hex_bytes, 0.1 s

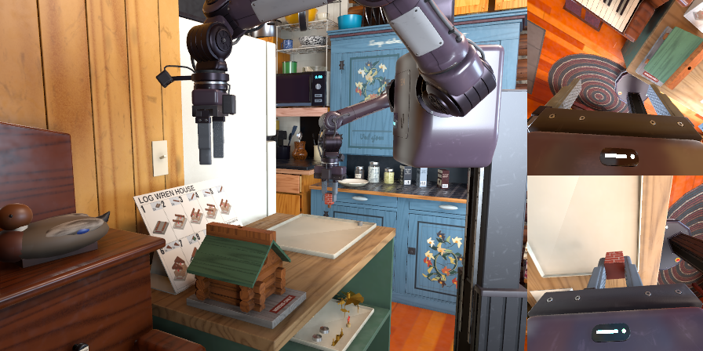R 243 313 1549, 0 100 1, 86 1 -51, 27. L -98 78 808, 0 100 0, 9 0 100, 110. Base. Camera 499, 0 14 99, 100 1 0

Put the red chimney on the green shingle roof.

6D07F47C1800800800FFF800800800800800800000800800800
